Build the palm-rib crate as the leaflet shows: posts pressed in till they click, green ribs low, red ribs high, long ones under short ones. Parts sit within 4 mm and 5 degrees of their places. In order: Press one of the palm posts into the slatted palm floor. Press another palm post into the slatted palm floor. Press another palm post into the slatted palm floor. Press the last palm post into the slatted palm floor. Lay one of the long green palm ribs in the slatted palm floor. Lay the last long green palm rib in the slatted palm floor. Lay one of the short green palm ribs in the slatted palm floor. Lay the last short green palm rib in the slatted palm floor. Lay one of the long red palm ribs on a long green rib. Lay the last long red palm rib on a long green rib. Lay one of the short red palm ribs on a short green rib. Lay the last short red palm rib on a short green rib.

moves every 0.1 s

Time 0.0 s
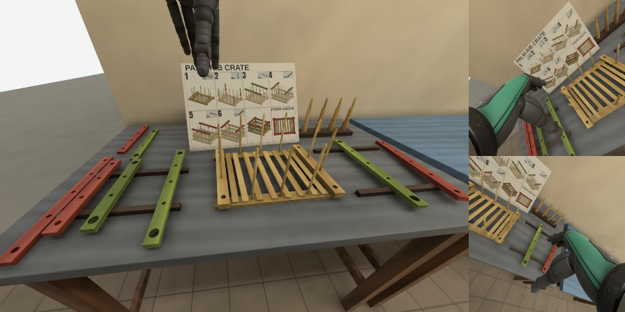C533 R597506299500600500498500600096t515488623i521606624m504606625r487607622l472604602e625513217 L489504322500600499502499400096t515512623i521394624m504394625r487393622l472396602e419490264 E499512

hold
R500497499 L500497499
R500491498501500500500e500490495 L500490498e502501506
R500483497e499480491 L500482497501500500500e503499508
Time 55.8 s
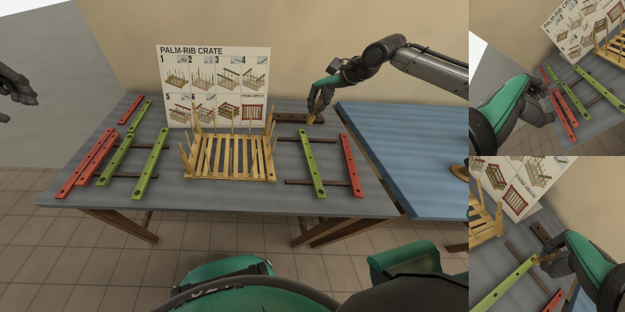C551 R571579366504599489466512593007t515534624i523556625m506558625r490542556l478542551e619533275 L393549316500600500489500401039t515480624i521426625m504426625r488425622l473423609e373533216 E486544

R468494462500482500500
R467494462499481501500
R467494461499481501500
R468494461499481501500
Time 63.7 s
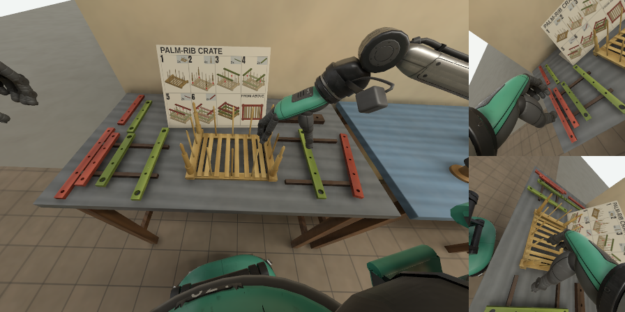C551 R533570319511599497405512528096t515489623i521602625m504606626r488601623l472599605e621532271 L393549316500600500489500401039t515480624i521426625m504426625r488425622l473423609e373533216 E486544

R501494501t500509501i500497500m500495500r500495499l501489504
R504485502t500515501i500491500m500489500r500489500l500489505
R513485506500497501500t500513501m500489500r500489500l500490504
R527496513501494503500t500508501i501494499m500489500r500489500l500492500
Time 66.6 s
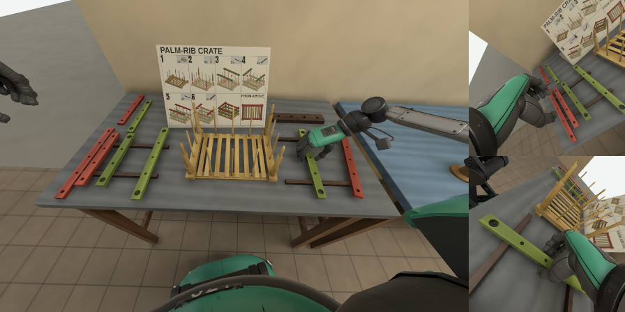C551 R571609338500600501400500499040t515519624i521574625m504575625r488575622l473577609e622535267 L393549316500600500489500401039t515480624i521426625m504426625r488425622l473423609e373533216 E486544

hold
hold
Rt500506500i500495500m500494500r500494500l500495500
Rt500511500i500489500m500489500r500488500l500490500
Rt500512500i500488500m500488500r500488500l500489500
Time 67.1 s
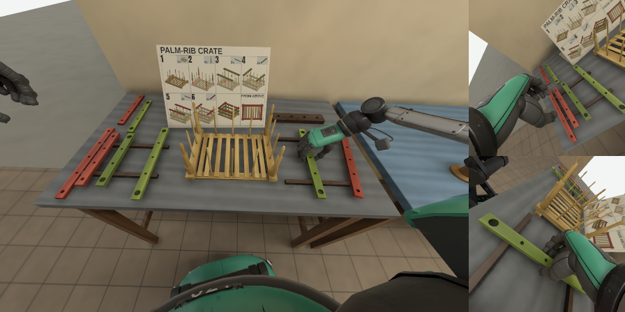C551 R571609338500600501400500499026t515526625i521567626m504567625r488567622l472569609e622535267 L393549316500600500489500401039t515480624i521426625m504426625r488425622l473423609e373533216 E486544

Rt501506498i500497499m500499499r500495499l500495500
Rt502516495i499493497m500498498r500497499l500496500
Rt503526491i499488496m500495498
Rt502525491i499485496m500493498r500496499
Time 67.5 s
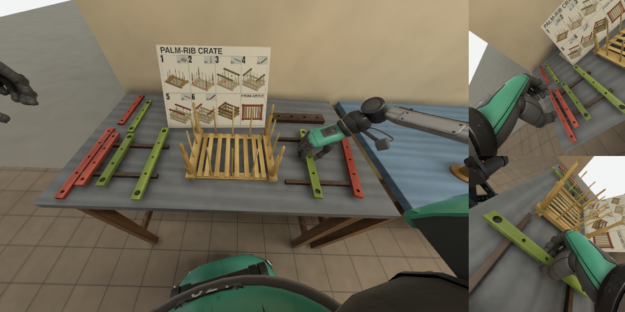C551 R571609338500600501400500499021t516531624i521567625m504566625r487564622l472564609e622535267 L393549316500600500489500401039t515480624i521426625m504426625r488425622l473423609e373533216 E486544

Ri500484495
Rt501524491i500483495m500492497l500499500
Rr501496499
hold
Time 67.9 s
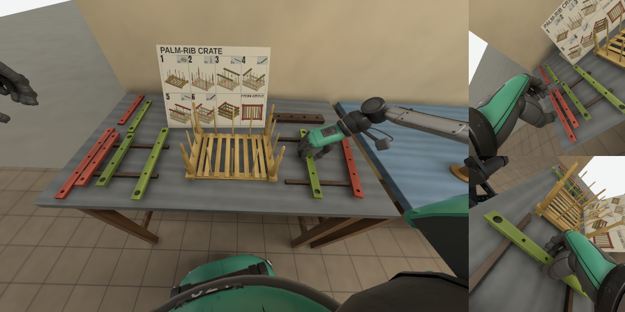C551 R571609338500600501400500500020t516530624i521566625m504565625r488563622l472563609e622535267 L393549316500600500489500401039t515480624i521426625m504426625r488425622l473423609e373533216 E486544

R500494500500501500500
R500483500500502500500
R500469500500505500500
R500457500500509500500
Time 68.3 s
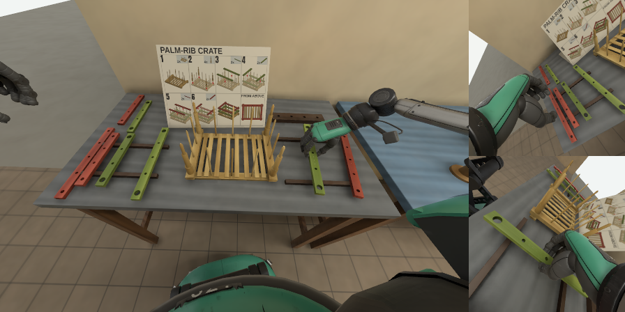C551 R571603338500600501400500503020t516530624i521566625m504565625r488563622l472563609e623533265 L393549316500600500489500401039t515480624i521426625m504426625r488425622l473423609e373533216 E486544

R500450500500512500500
R500447500500514501500
R498446501500515501500
R496447501499515500500
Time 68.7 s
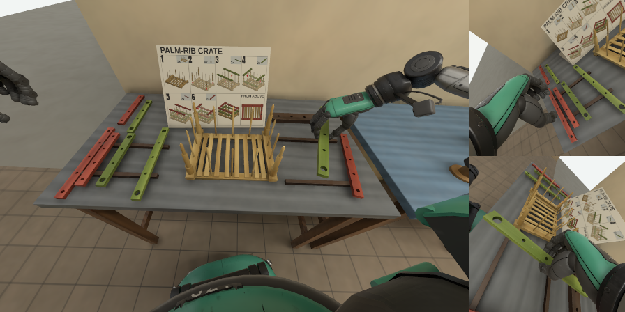C551 R571578338500600501403500525020t516530624i521566625m504565625r488563622l472563609e625528258 L393549316500600500489500401039t515480624i521426625m504426625r488425622l473423609e373533217 E486544

R490452504499516500500t500525491
R482460508500517500500
R473471511500518501500
R466481514500519501500
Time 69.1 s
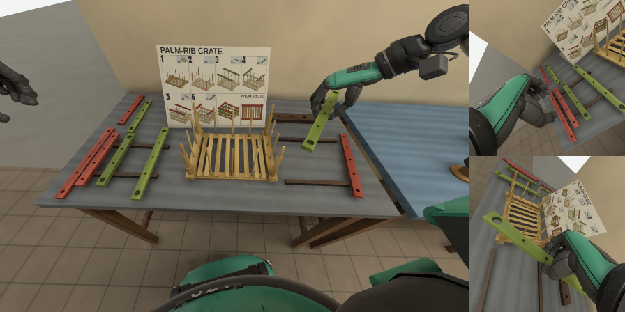C551 R562563342500600501413499549020t515530624i521566625m504565625r488563622l472563609e625528259 L393549317500600500489500401039t515480624i521426625m504426625r488425622l473423609e373533217 E486544

R460491517500519500500
R456497518500518500500
R454500518500518501500
R453500518500518501500e481511539
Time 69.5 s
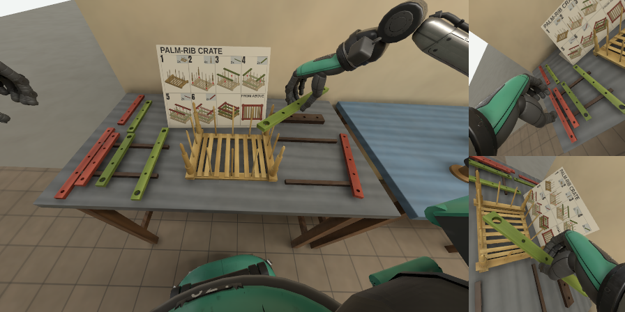C551 R546561348500600500427500568020t515530624i521566625m504565625r488563622l472563609e620533272 L393549316500600500489500401039t515480624i521426625m504426625r488425622l473423609e373533216 E486544

R453500519500519500500
R453500519501519500500
R453501519501519500500
R454501519500518500500
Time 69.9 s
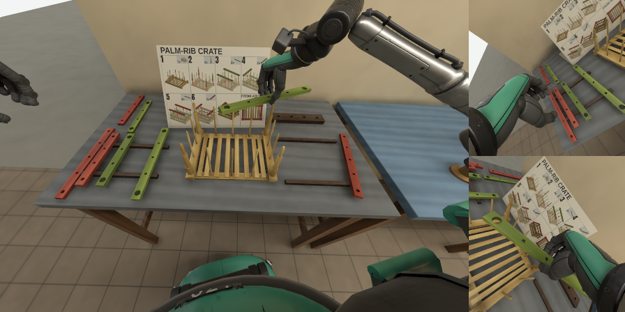C551 R526561356499600501448499585020t515530624i521566625m504565625r488563622l472563609e608537290 L393549317500600500489500401039t515480624i521426625m504426625r488425622l473423609e373533216 E486544

R454501519500518500500t499525490
R454502518501519500500e455500535
R457504517501518500500
R463509515501517500500
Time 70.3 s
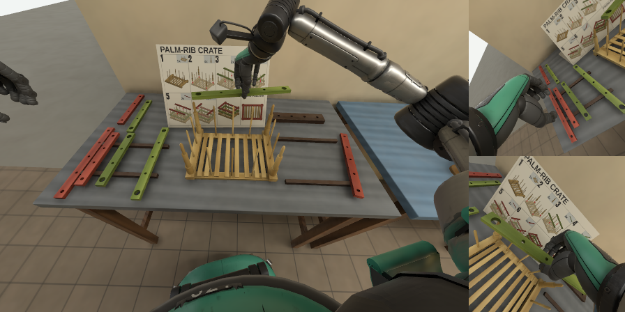C551 R507562364499600501472499596020t514530624i521566625m503565625r488564622l472563609e590538305 L393549316500600500489500401039t515480624i521426625m504426625r488425622l473423609e373533216 E486544

R473513510500514500500
R486517505500510500500
R496515502500506500500
R500510500501503500500
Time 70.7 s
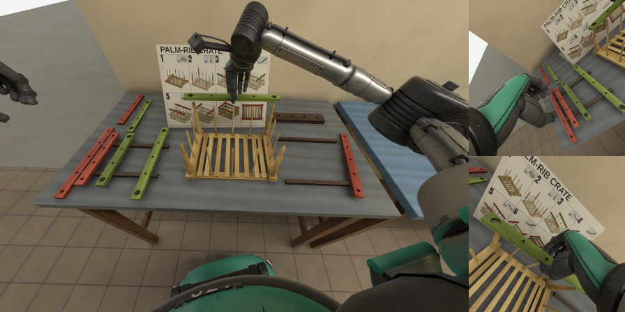C551 R499568367499600501488499599020t514530624i521566625m503565625r488564622l472563609e580540309 L393549316500600500489500401039t515480624i521426625m504426625r488425622l473423609e373533216 E486544

R501504500
hold
hold
hold
R501501500499503499500
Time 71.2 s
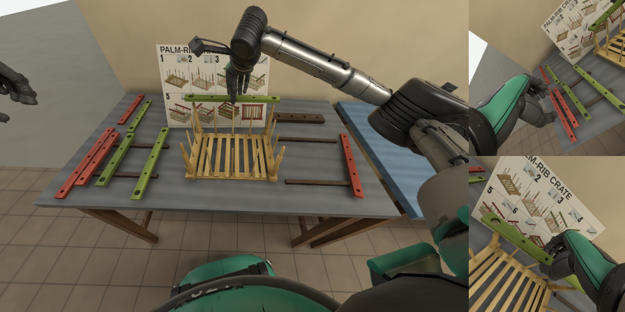C551 R500569367499600502488498599020t514530624i521566625m503565625r488564622l472563609e581540309 L393549316500600500489500401039t515480624i521426625m504426625r488425622l473423609e373533216 E486544

R502503500499505499500
R502509500
R501516500
R501519500
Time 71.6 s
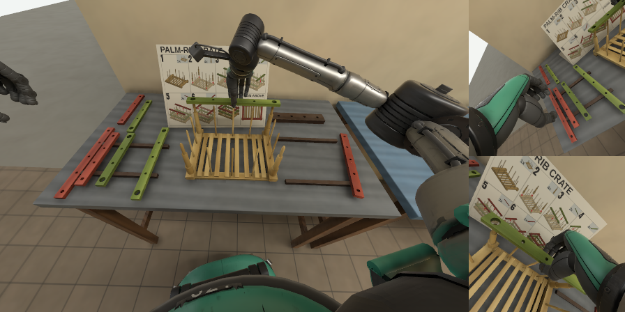C551 R500573367500600501493499600020t514530624i521566625m503565625r488564622l472563609e580542309 L393549316500600500489500401039t515480624i521426625m504426625r488425622l473423609e373533216 E486544

R500517499
R500510499
Rt501525491m501492497
hold
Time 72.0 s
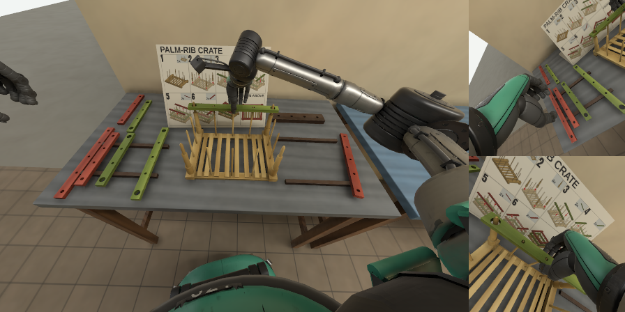C551 R500578367500600501493499600020t514530624i521566625m504565625r488564622l472563609e580544308 L393549316500600500489500401039t515480624i521426625m504426625r488425622l473423609e373533216 E486544

hold
R500509500e501500499
R500519500
R501524500
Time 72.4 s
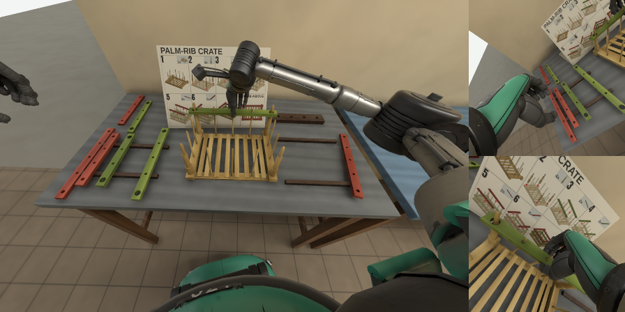C551 R500582367500600501493499600020t514530624i521565625m504565625r488564622l472563609e581545308 L393549317500600500489500401039t515480624i521426625m504426625r488425622l473423609e373533216 E486544

R501525499
R500525499
R500524500
R500521500
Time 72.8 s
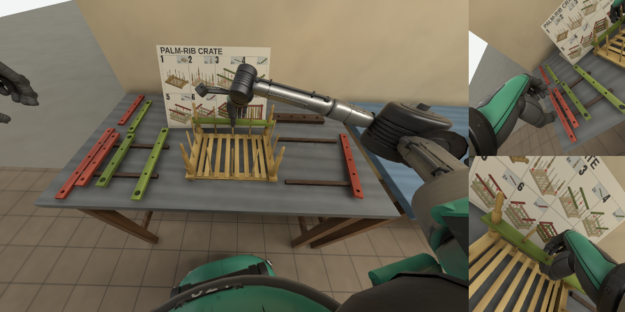C551 R500594367500600501493499600020t514530624i521565625m504565625r488564622l472563609e581549307 L393549317500600500489500401039t515480624i521426625m504426625r488425622l473423609e373533216 E486544

R501517499
R500511499
R500506500
hold
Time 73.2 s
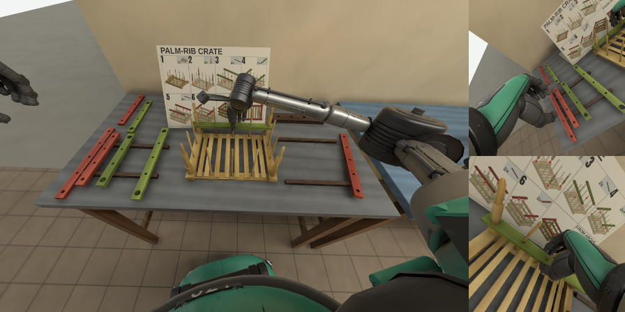C551 R500597367500600501493499600020t514530624i521565625m504565625r488564622l472563609e581552307 L393549317500600500489500401039t515480624i521426625m504426625r488425622l473423609e373533217 E486544

R500502499499500500500
hold
hold
hold
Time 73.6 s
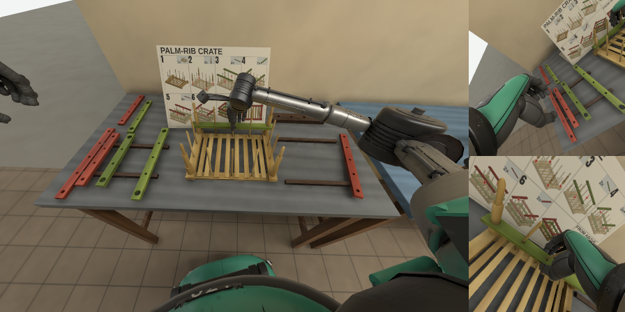C551 R500597367500600501493499600020t514530624i521565625m504565625r488564622l472563609e581552307 L393549317500600500489500401039t515480624i521426625m504426625r488425622l473423609e373533217 E486544

Rt501519494i500489497m500494498r500497499 L504504502500504500500
R500501500t500507498i500496499m500498499r500499500 L508508504500509501500
Rt500499500i500501500m500501500r500501500l500501500 L513513506500513501500
R500499499t500499500l500502500 L516516507500516500500
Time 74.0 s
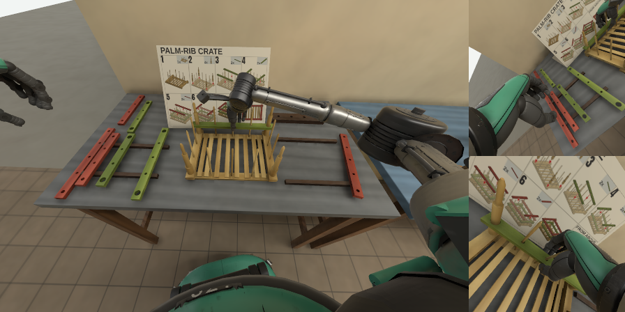C551 R500597367500600500493500600024t515528624i521567625m504566625r488564622l472563609e581551307 L397553318499600500475500403039t515480624i521426625m504426625r488425622l473423609e373534218 E486544

R500489499t500499500i500502500m500502500r500502500l500503500e501493502 L517518508499518500500
R501476500t500498500i500502500m500502500r500503500l500503500e502488503 L518518508500519500500
R504462499500499500500t500494500i500505500m500505500r500507500l500507500e504484502 L519519508500520500500
R509454498500498500500t500492500i500506500m500507500r500509500l500511500e508482500 L518518508500519500500
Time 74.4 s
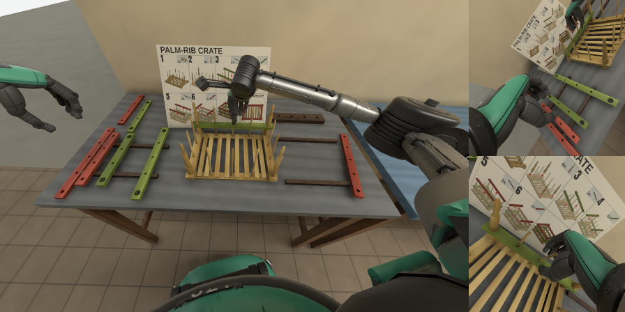C551 R502586367500600500492500600032t515524624i521571625m504570625r488570622l472570609e582547307 L405561322500600500449500414039t515480624i521426625m504426625r488425622l473423609e374537224 E486544

R517453496500496500500 L518518508500519500500
R525459495500493500500 L518519508500519500500
R532466494500491500500 L519518508500519500500
R536472492499490500500 L519518508500519500500
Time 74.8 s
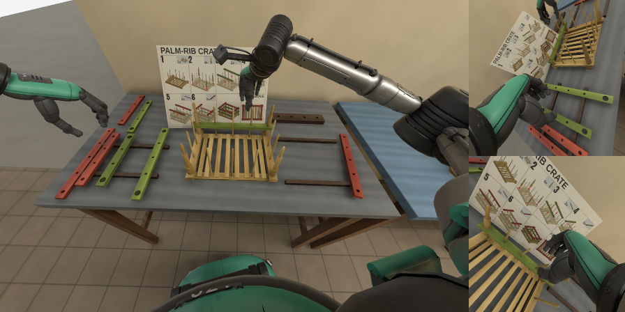C551 R513570365500600501482499598040t514519624i521574625m504574625r488575622l472577609e591541304 L413569325500600500427500432039t515480624i521426625m504426625r488425622l473423609e375542231 E486544

R539477491499490500500 L518518508500519500500
R540479491500489500500 L518518508500519500500
R540481492500489500500 L518518508500519500500
R540481492499489500500 L518519508500519500500
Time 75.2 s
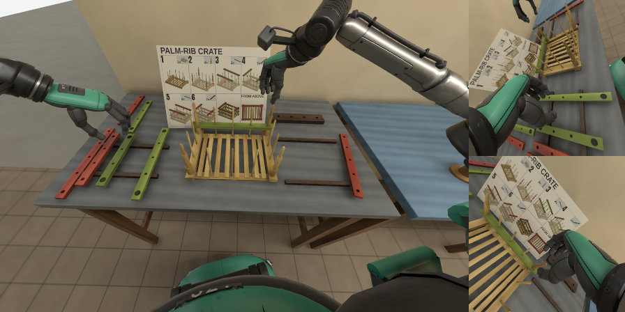C551 R529561361500600501466499594040t514519624i521574625m504574625r488575622l472577609e605537293 L420577329500600500411500455039t515480624i521426625m504426625r488425622l473423609e379547241 E486544

R540481491499489500500 L518519508500519500500
R540480491500490500500 L518518508501519500500
R539481492500490500500 L517518508501519500500
R537481492499490500500 L516520507500519501500
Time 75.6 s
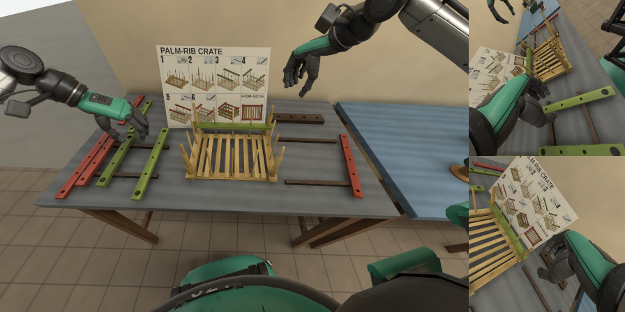C551 R546553357500600501452499588040t514519624i521574625m504574625r488575622l472577609e615534282 L428585332500600500402500482039t515480624i521426625m504426625r488425622l473423609e385551251 E486544

R532485493499491500500 L513522505500518501500e513505520
R524489495500493500500 L509522504500516500500e512504516
R513494497 L505519502500512500500
R504497499 L502515501500508500500
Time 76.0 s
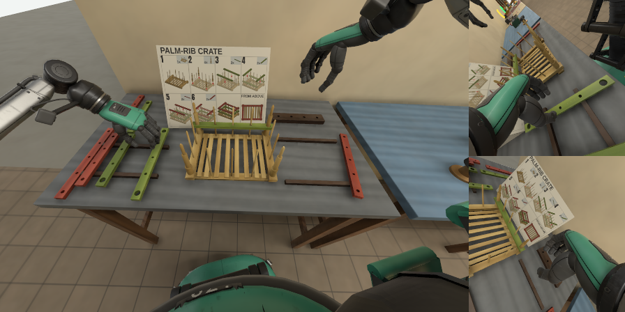C551 R555549355500600501445499584040t514519624i521574625m504574625r488575622l472577609e619532275 L431594334500600500400500503039t515480624i521426625m504426625r488425622l473423609e390553257 E486544

R500500500499500500500 L500510500500505500500
L500505500500503500500
hold
L500500500
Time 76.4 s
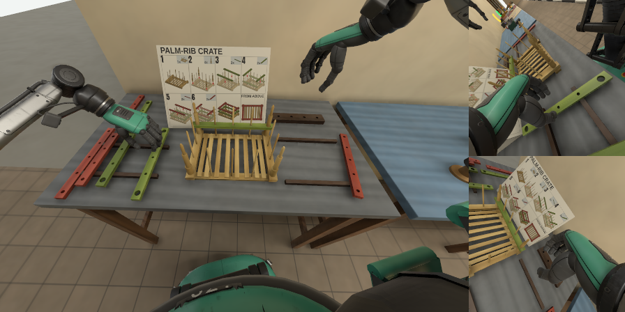C551 R555549356500600500445500584040t514519624i521574625m504574625r488575622l472577609e619532275 L431596334500600500400500507039t515480624i521426625m504426625r488425622l473423609e391554258 E486544

hold
hold
L500509500
L501518500
L501525499
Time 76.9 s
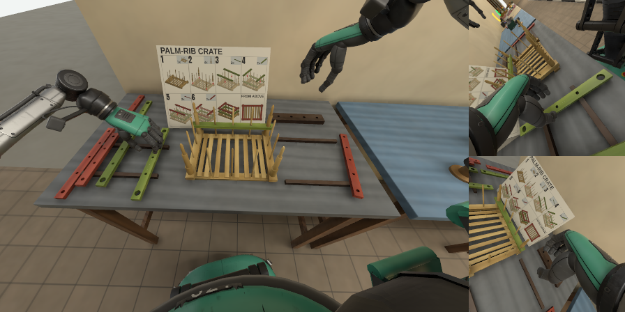C551 R555549356500600500445500584040t514519624i521574625m504574625r488575622l472577609e619532275 L431600334500600500400500507039t515480624i521426625m504426625r488425622l473423609e392555259 E486544

L500527500
L500524500
L500519500500500500500
L500510500
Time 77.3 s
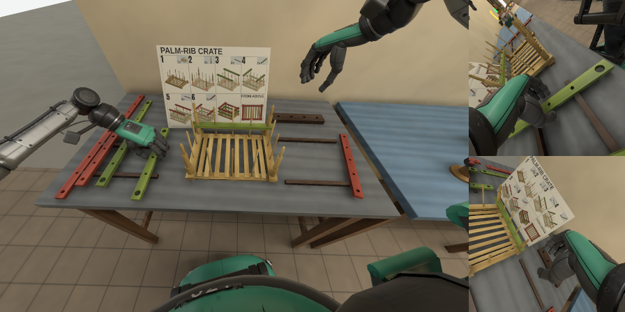C551 R555549356500600500445500584040t514519624i521574625m504574625r488575622l472577609e619532275 L431610334500600500400500507039t515480624i521426625m504426625r488425622l473423609e393559258 E486544

hold
hold
Lt500498500i500502500m500503500r500503500l500503500
Lt500492500i500507500m500508500r500509500l500509500
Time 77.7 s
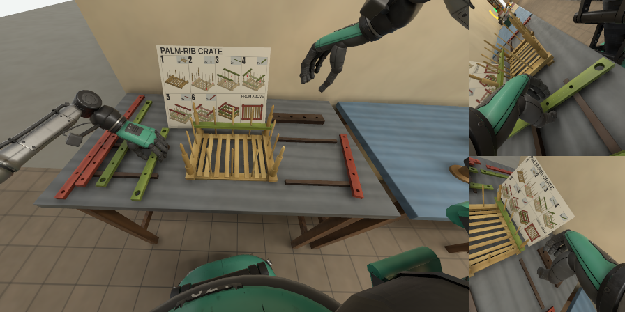C551 R555549356500600500445500584040t514519624i521574625m504574625r488575622l472577609e619532275 L431611334500600500400500507037t515479624i521427625m504428625r488427622l472425609e393560258 E486544

Lt500489500i500511500m500512500r500512500l500512500
Lt500495500i500505500m500504500r500505500l500505500
Lt500494499i500502500r500504500l500503500
Lt501484495i500506498m500502498
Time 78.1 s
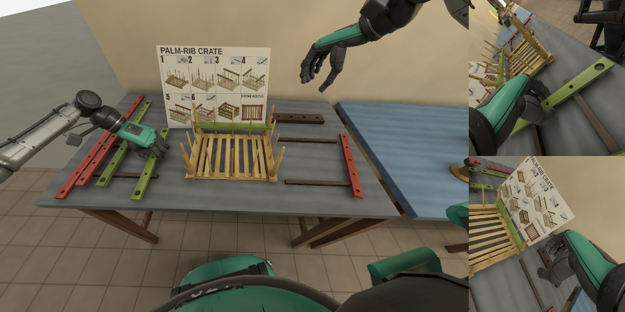C551 R555549356500600500445500584040t514519624i521574625m504574625r488575622l472577609e619532275 L431610334500600500400500507023t515472624i521434625m504434625r488435622l472433609e393559258 E486544

Lt502475491i499512496m500506497
Lr500505498l500501500
Lt502476491i500516495m500508497r500506498l500503500
Li500516495m500508498
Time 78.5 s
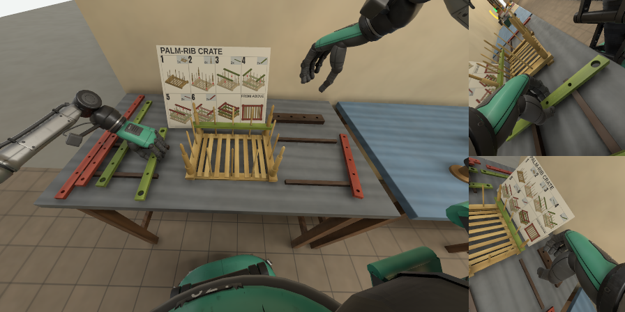C551 R555549356500600500445500584040t514519624i521574625m504574625r488575622l472577609e619532275 L431611334500600500400500507020t516469623i521433625m504435624r487436622l472435609e393559258 E486544

Lr501504499
Lt501476491
hold
L500498499
L500488499500498500500
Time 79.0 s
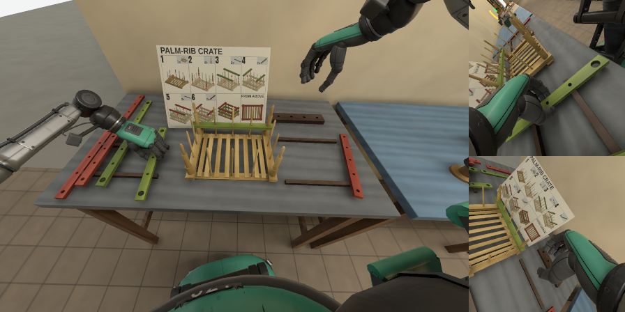C551 R555549356500600500445500584040t514519624i521574625m504574625r488575622l472577609e619532275 L431610333500600500400500507020t517470624i521434625m504435625r488437622l472437609e393559258 E486544

L500475500500496500500
L500461500500491500500e489485495
L500451499500487500500t500476491e486482492
L500445499500484500500e487481492
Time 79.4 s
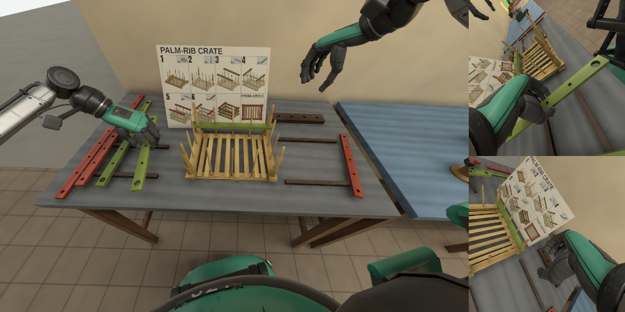C551 R555549355500600500445500584040t514519624i521574625m504574625r488575622l472577609e619532275 L431595333500600500400500495020t517470624i521434625m504435625r488437622l472437609e389554256 E486544

L501444499500484499500e489482493
L503446499500483499500
L506451498500482500500
L513459497500482500500
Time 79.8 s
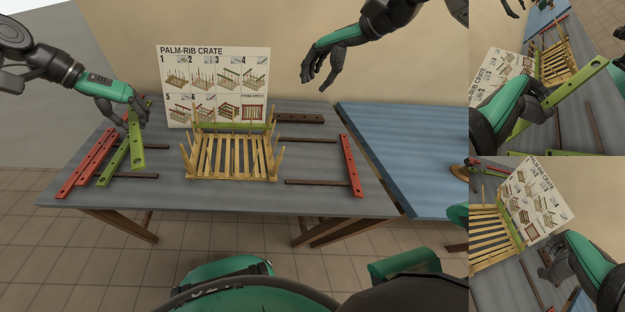C551 R555549355500600500445500584040t514519624i521574625m504574625r488575622l472577609e619532275 L433571333500600500406500467020t516470624i521434625m504435625r488437622l472437609e385547253 E486544

L519470495500483499500
L525481494500484499500t499476491
L529490493500484500500
L533498493500484500500
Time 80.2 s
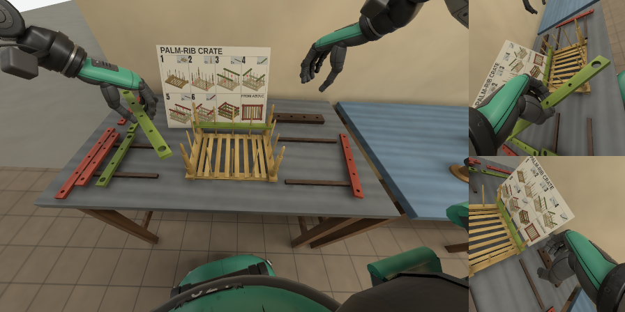C551 R555549355500600500445500584040t514519624i521574625m504574625r488575622l472577609e619532275 L444564331500600500416500445020t516470624i521434625m504435625r488437622l472437609e384544252 E486544

L536501492500484499500e501497502
L537503492500484499500
L537503492500484499500
L536504491500484500500
